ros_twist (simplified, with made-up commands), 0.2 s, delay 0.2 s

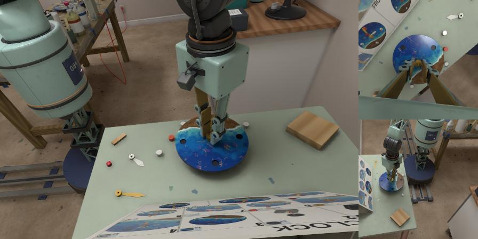R 683 -479 80, 0 0 -100, -60 80 0, 25. Camera 630 -841 493, -5 71 -70, 99 -3 -11

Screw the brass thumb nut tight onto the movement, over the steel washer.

twist: {linear: {x: 0.002, y: -0.004, z: -0.001}, angular: {x: 0.02, y: -0.01, z: -1.57}}
gripper: {position: 0.000}
